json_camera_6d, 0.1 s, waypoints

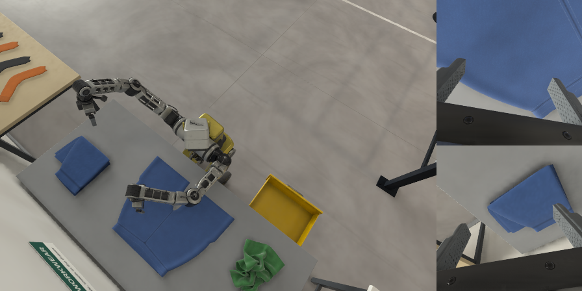R -686 -163 1239, -25 50 83, 47 81 -35, 110. L -405 301 1252, -6 42 91, -1 91 -42, 110. Base. Camera 2217, 6 -42 -91
{"right": {"position": [-0.686, -0.163, 1.239], "rotation": [0.845, -0.303, 0.441, 0.471, 0.812, -0.345], "gripper": 0.110}, "left": {"position": [-0.405, 0.301, 1.252], "rotation": [0.998, 0.033, 0.050, -0.008, 0.907, -0.420], "gripper": 0.110}, "base": [0.000, 0.000, 0.000]}

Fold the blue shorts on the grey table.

{"right": {"position": [-0.686, -0.163, 1.239], "rotation": [0.848, -0.296, 0.439, 0.464, 0.815, -0.346], "gripper": 0.110}, "left": {"position": [-0.405, 0.301, 1.252], "rotation": [0.998, 0.036, 0.051, -0.011, 0.907, -0.422], "gripper": 0.110}, "base": [0.000, 0.000, 0.253]}
